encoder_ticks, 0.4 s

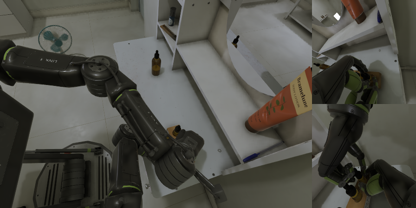R joints 88 7 -120 95 -149 103 23, 571 -65 39, 87 14 -48, 15 -99 -1, 7, tips 16 32 123, 15 64 125, 7 45 63, -10 43 56, -22 42 51. L joints 86 -11 -88 54 49 -100 104, 577 -64 73, 1 0 -100, -75 -66 -1, 22, tips 15 -27 124, 24 -65 125, 7 -65 125, -10 -40 66, -21 -40 59. Torso joints 283. Base. Camera 428 -161 594, 13 50 -86, 98 -19 4
3049,2127,679,3125,353,3218,2310,7,16,32,123,15,64,125,7,45,63,-10,43,56,-22,42,51,3024,1920,1051,2668,2601,910,3226,22,15,-27,124,24,-65,125,7,-65,125,-10,-40,66,-21,-40,59,283,0,0,2048

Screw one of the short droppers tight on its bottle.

3047,2128,679,3124,354,3215,2310,0,21,73,101,26,19,97,7,44,64,-10,43,56,-22,42,50,3024,1912,1053,2653,2603,902,3230,17,15,-25,124,24,-58,125,7,-57,125,-10,-40,66,-21,-40,59,283,0,0,2048
